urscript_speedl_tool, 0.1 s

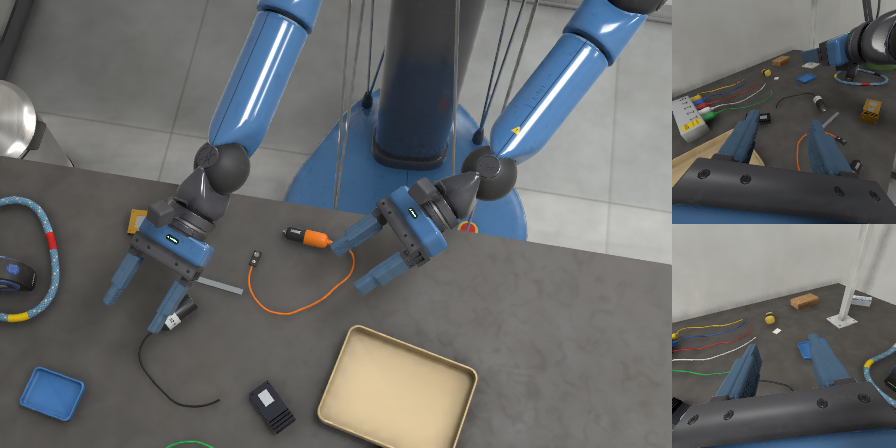R -262 1080 298, -51 28 -81, -86 -11 50, 60. L 28 1086 362, -82 25 -51, -45 25 86, 60. Base. Camera 1240, 0 93 36, 100 0 0

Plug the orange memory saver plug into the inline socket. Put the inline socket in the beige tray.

speedl(in_tool([-0.087, 0.051, 0.008, -0.44, -0.51, 0.36]), a=5) # right
rq_move(92) # right
speedl(in_tool([-0.045, 0.105, 0.006, -0.65, -0.10, 0.13]), a=5) # left
rq_move(92) # left
set_base([0.000, 0.000, 0.00])
